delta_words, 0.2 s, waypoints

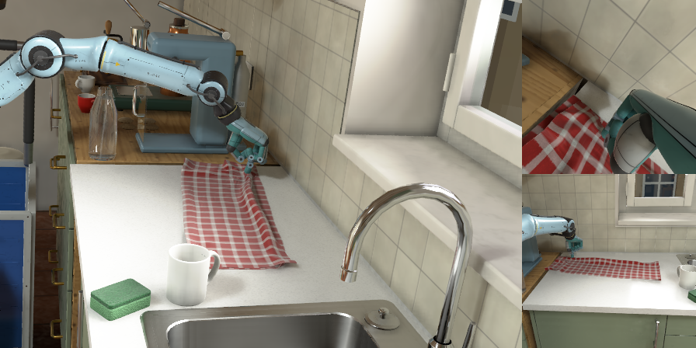R 39 681 1919, 0 100 0, 97 0 24, 0, tips 25 52 96, 20 57 148, 7 52 88, -12 48 79, -26 46 71. Camera 711, 4 34 94, 99 -11 0

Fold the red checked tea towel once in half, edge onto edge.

R right 5 down 6 tipaway 0t499501500i500501500m500500500r500500500l500500500
